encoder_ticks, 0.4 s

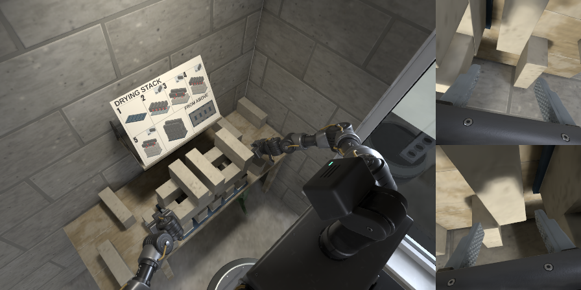R joints 36 50 -82 71 -4 -16 79, 565 -425 825, 62 10 -77, -16 99 0, 70. L joints 37 31 -76 94 -13 -63 90, 558 177 894, 62 1 -78, -2 100 0, 74. Torso joints 936. Base. Camera 124 297 2068, 38 -41 -83, -67 -74 5
2457,2613,1120,2857,2001,1871,2943,70,2474,2403,1178,3113,1905,1334,3076,74,936,0,0,2048

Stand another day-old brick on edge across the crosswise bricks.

2457,2614,1120,2858,2001,1871,2943,70,2470,2361,1079,2970,2037,1438,3039,74,936,0,0,2048
